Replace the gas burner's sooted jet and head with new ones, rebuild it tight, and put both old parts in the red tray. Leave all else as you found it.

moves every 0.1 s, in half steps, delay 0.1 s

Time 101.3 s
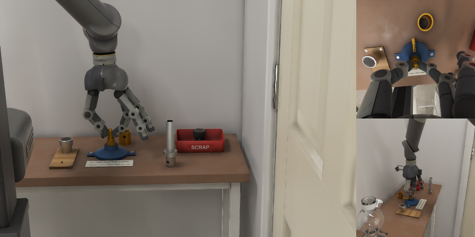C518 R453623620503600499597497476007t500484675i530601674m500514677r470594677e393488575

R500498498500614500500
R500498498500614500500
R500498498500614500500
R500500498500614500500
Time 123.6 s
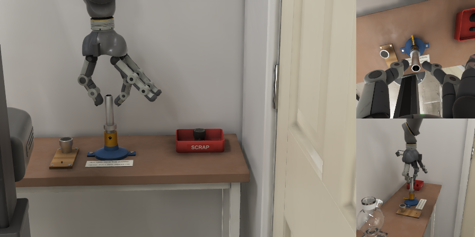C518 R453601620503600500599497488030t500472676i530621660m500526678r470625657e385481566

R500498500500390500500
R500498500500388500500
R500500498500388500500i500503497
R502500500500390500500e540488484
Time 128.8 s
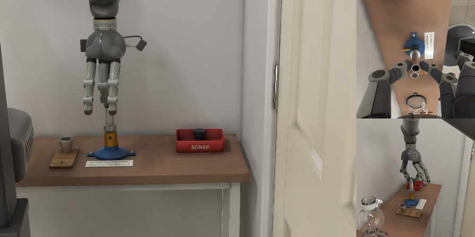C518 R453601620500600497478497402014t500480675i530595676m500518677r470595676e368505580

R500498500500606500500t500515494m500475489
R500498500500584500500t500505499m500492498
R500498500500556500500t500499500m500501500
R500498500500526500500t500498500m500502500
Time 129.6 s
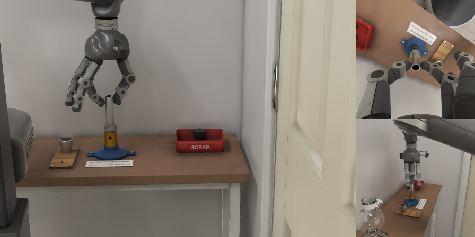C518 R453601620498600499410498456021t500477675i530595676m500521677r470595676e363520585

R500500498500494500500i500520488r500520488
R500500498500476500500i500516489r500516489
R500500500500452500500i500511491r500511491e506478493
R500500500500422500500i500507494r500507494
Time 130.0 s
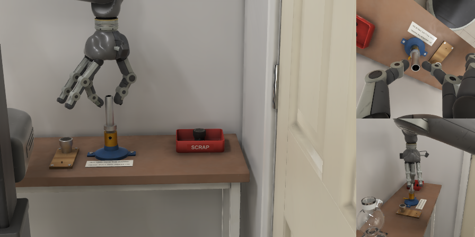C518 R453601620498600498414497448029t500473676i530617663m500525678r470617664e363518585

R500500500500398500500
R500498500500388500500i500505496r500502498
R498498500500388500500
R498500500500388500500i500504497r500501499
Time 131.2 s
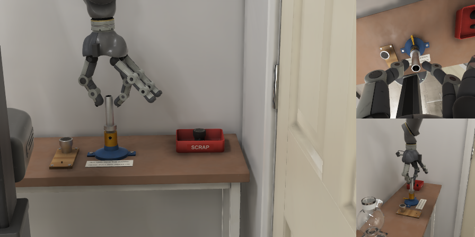C518 R453601620502600500599498484029t500473676i530623659m500525678r470625657e385482567

R500500498500390500500
R500500500500390500500
R502500500500388500500e541482480
R500500500500388500500
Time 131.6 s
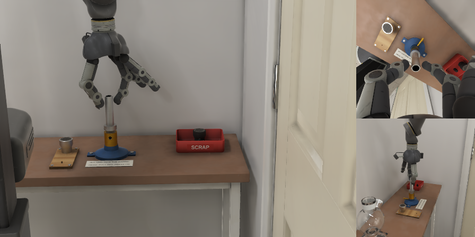C518 R453601620502600502576497565029t500473676i530623659m500525678r470625657e396475560

R500500500500390500500
R502498498500392500500
R502500498500392500500
R500500500500394500500
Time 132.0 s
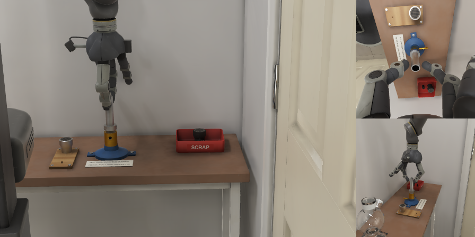C518 R453601620500600503501497600029t500473676i530623659m500525678r470625657e405472556

R500500500500394500500
R500498502500394500500e526498495
R500498502500394500500
R500500500500394500500
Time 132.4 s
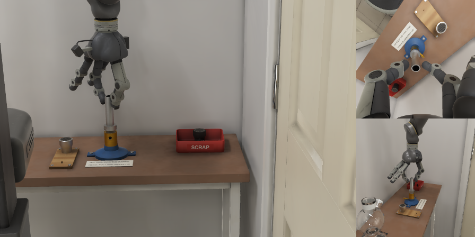C518 R453601620498600502427497568029t500473676i530623659m500525678r470625657e412471553

R502500500500394500500
R500500500498394500500
R498502500498394500500t500501500i500502498
R500502502500410500500t500505500m500496500
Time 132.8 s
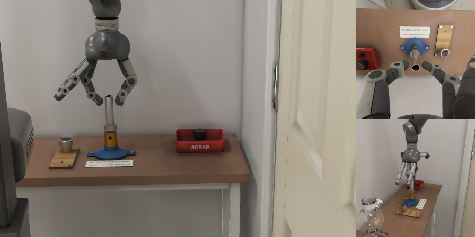C518 R453601620498600499400498493029t500473676i530623659m500525678r470625657e418471552

R502500500500432500500
R500498500500460500500t500505500m500495500
R498498500500484502500t500505500m500495500
R500500500t500505500m500496500
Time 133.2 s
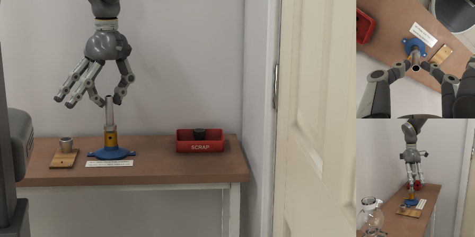C518 R453601620499600498418498443022t500477676i530622660m500522678r470625657e422471551

R500500500500502500500t500500499m500495500
Rt500505498i500502498m500492497r500499501
Rt500514494i500499501m500479491r500493506
R500502500500514500500t500523490i500495504m500468484
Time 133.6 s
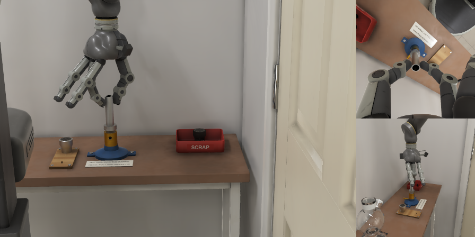C518 R453601620498600498419497442018t500478676i530622660m500519678r470624657e422471551

R500500500500534500500t500524489i500492506m500467483r500492506
R500500500500562500500t500523490i500491507m500467483r500492506e480500506
R500500500500588500500i500492506r500492506
R500498500500602500500i500492505r500492505
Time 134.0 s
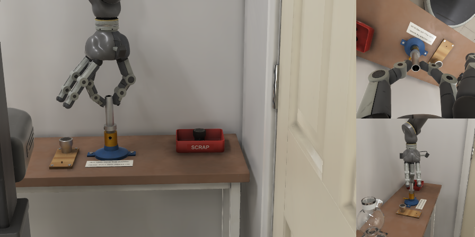C518 R453601620498600499406497465014t500480675i530614666m500518677r470616664e420471552

R500498500500608500500i500496503r500492505
R500500498500608498500i500497502r500492505
R500500498500606498500i500496502r500492505
R498498500500606500500i500499501r500492505
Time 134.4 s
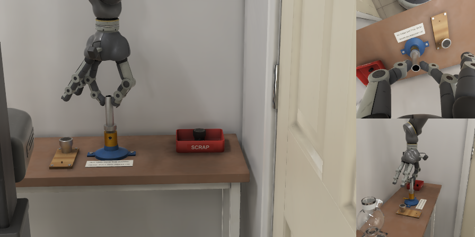C518 R453601620497600501410497544014t500480675i530608670m500518677r470606670e415471553

R498498500500606500500i500499501r500493504e465502511
R500500500500606500500i500497501
R498500500500606500500i500499500r500498501
R498498500500606500500i500502499r500499500
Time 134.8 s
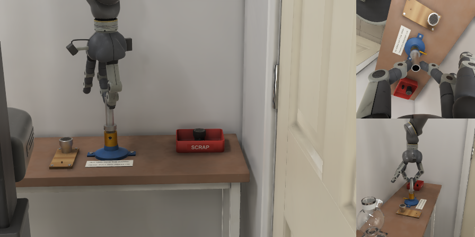C518 R453601620499600502471497596014t500480675i530606672m500518677r470598675e408471555

R498500500500608500500
R498500500500612500500e453516519
R498500500498612500500r500498501
R498500500498612500500
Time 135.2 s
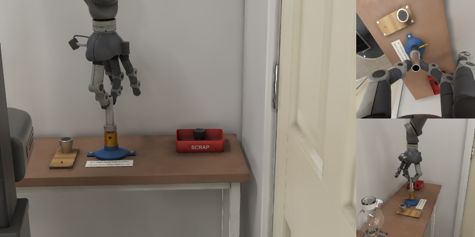C518 R453602620501600503552497585014t500480675i530605672m500518677r470597676e399474559

R500500500500612500500
R500500500500612500500
R500500500500612500500
R500500500500610500500e446540532
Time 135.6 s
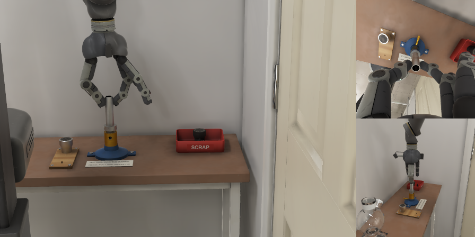C518 R453602620502600501599498516014t500480675i530606672m500518677r470595676e389479564

R500500500500612500500
R500500502500612500500
R500500500500612500500
R500500500500612500500
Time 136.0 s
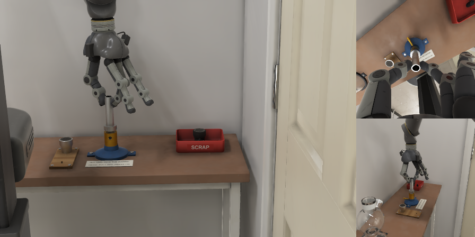C518 R453602620502600499577498436014t500480675i530606672m500518677r470595677e378488571

R500500500500612500500
R500500500500610500500
R500500500500610500500
R500500500500612500500e472568529
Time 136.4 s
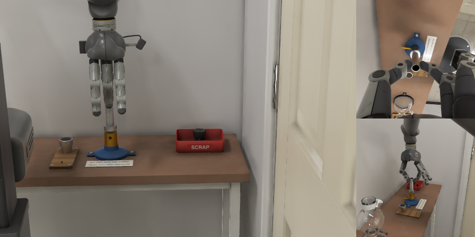C518 R453602620501600498501498400014t500480675i530606672m500518677r470595677e369501578

R500500500500612500500
R500500500500606500500t500516494i500501499m500476489
R500500500500582500500t500505499m500492498
R500500500500554500500t500499500i500501500m500501500
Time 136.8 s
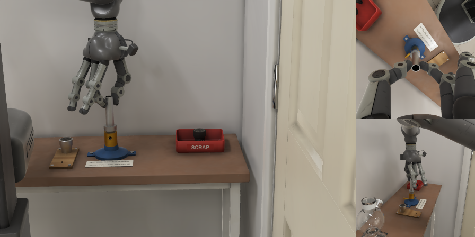C518 R453602620499600498426498433014t500480675i530606672m500518677r470595677e364516584

R500500500500528500500t500498500m500502500
Rt500497499i500503498m500503499
Rt500496500i500503498m500504500r500502499
Rt500494500i500510493m500505500r500515491
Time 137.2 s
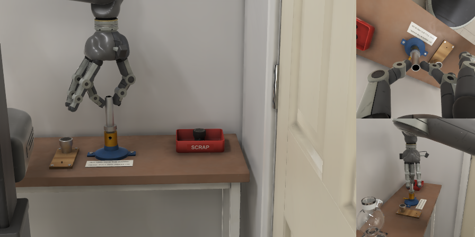C518 R453602620498600498411498455020t500478676i530605672m500520678r470595677e363520585

Ri500512491r500519489
R500500498500494500500t500497500i500514489r500519488
R500500498500476500500i500511491r500517488
R500498500500452500500r500512491
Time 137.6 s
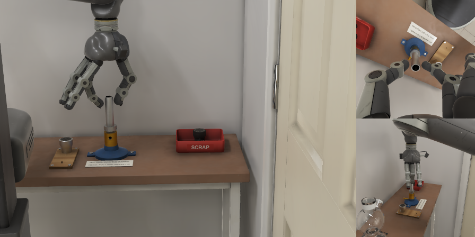C518 R453602620498600498412498453029t500472676i530617664m500525678r470612667e363520585

R500498500500422500500
R500500500500398500500i500502498r500504497
R500500500500390500500
R500498500500388500500
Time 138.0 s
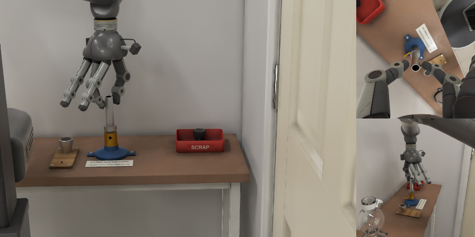C518 R453602620499600497451497413030t500472676i530624658m500525678r470624658e366510582

R500498500500388500500e528442475
R498500500500388500500r500501499
R498500500500390500500
R500498498500390500500
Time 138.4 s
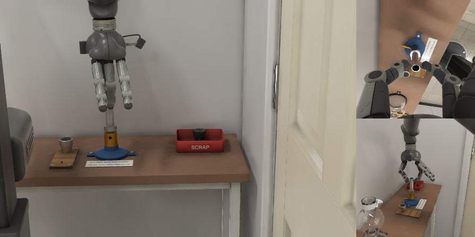C518 R453602620501600498534498406030t500472676i530624657m500525678r470624658e372496576

R500498498500390500500
R500500498500388500500r500502498
R500500500500388500500
R500498500500390500500
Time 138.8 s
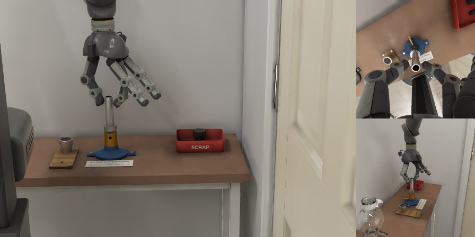C518 R453602620502600499594498465030t500472676i530624657m500525678r470623658e382484568

R500498498500390500500e544468472
R500500498500390500500
R500500500500388500500
R500500500500388500500
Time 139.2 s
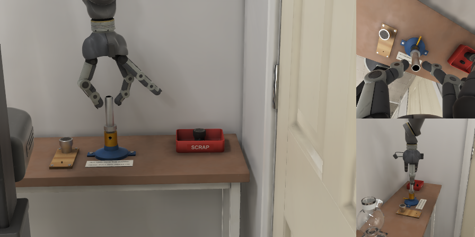C518 R453602620502600501588497548030t500472676i530624657m500525678r470623659e393476562

R500500498500388500500
R502500498500390500500
R502498500500392502500
R500500500500394502500e533496490
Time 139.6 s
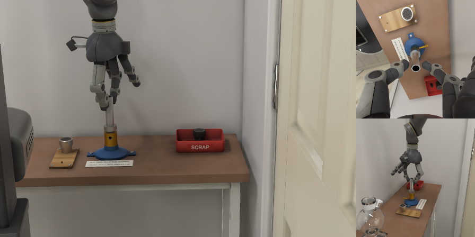C518 R453602620501600503521497598030t500472676i530624657m500525678r470623659e403472557

R500500500500394500500
R500500500500394500500
R502500500500394500500
R502500502500394500500
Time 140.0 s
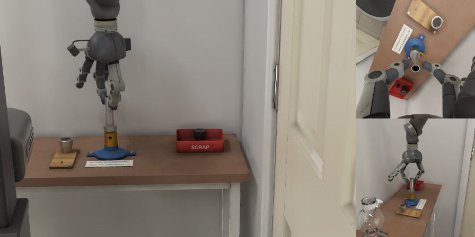C518 R453602620498600502442497582030t500472676i530624657m500525678r470623659e411471554

R500498502500394500500
R500498500500394500500
R500500500500394500500
R500502500500396500500r500502498
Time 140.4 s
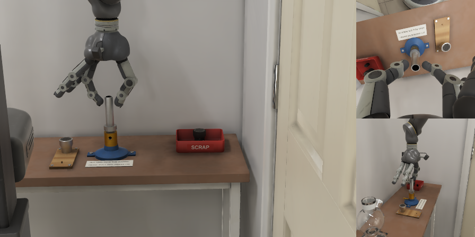C518 R453601620498600500401498513030t500472676i530624657m500525678r470623659e417471552

R500500500500410500500t500505500m500496500e513502497
R500500500500432500500
R498500502500460500500m500496500
R500500500500484500500t500504500m500496500
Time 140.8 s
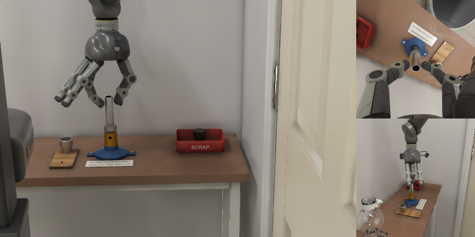C518 R453602620498600498415498448025t500475676i530624657m500523678r470622659e421471551

R500500500t500504500m500496500
Rt500504500m500496500
Rt500501500m500498500
R500500500500514500500t500510496i500496504m500485494r500500499
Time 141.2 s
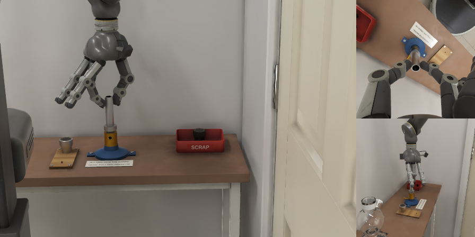C518 R453602620498600498419498442018t500478676i530624657m500520678r470622660e421471551

R500500500500536500500t500518492i500493506m500472487r500497503
R500500500500564500500t500522489i500493506m500466482r500493505
R500498500500590500500i500492506m500467483r500493505
R500498500500606500500t500522490i500492506m500467483r500492506
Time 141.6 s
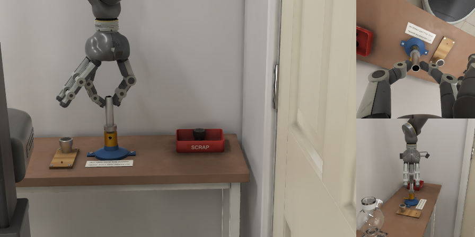C518 R453602620498600499403497475015t500480675i530618662m500518677r470616664e420471552

R500498500500608500500i500492506r500492505
R500498498500608500500i500492505r500492505
R500498498500610500500i500492505r500494504e467500510
R498498500500610500500i500492505r500493504
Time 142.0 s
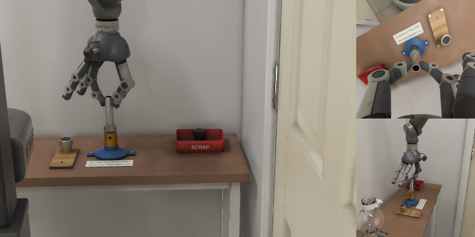C518 R453602620497600501416497554014t500480675i530609669m500518677r470606671e415471553

R498498500500608500500i500492505
R498498500500608500500i500493504r500497502
R498498500500608500500i500496502r500497501
R498498500498608500500
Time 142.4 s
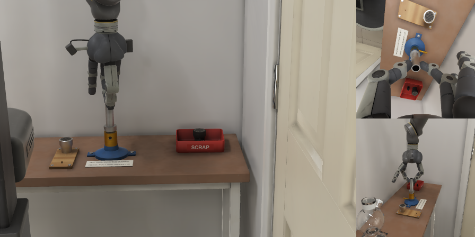C518 R453602620499600503484497599014t500480675i530600674m500518677r470602674e408472555

R498498500498610500500i500498500r500499500e456512517
R498498500500610500500r500497501
R498498500500610498500i500497501r500496502
R500498500500612500500
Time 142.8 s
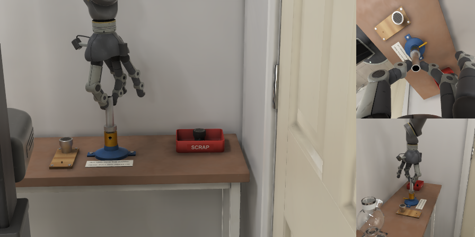C518 R453602620501600502563497577014t500480675i530597675m500518677r470598675e399474559

R500498500500614500500e447526528
R500498500500614500500
R500498502500614500500
R500498500500614500500
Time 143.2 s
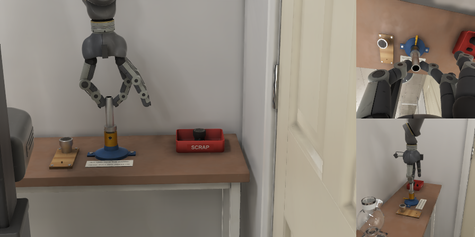C518 R453602620503600501600497501014t500480675i530596676m500518677r470595676e388479565

R500498500500614500500
R500498500500614500500
R500498500500612500500e452558533
R500498500500612500500
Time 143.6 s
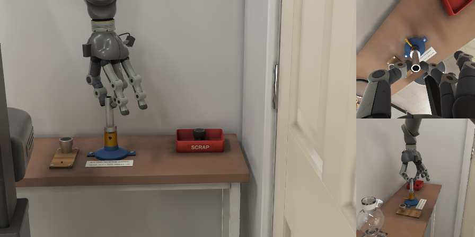C518 R453602620502600499564498423014t500480675i530596676m500518677r470595676e378489571

R500498500500614500500
R500498500500614500500
R500498500500614500500
R500498500500614500500
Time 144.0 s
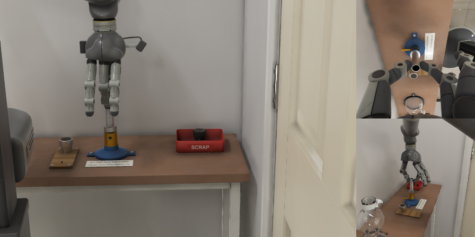C518 R453602620500600497482497402014t500480675i530596676m500518677r470595676e369503579

R500498500500614500500
R500498500500606500500t500517493i500499500m500474488
R500498500502572500500t500506498m500491497
R500498498502536500500t500499500i500501500m500501500
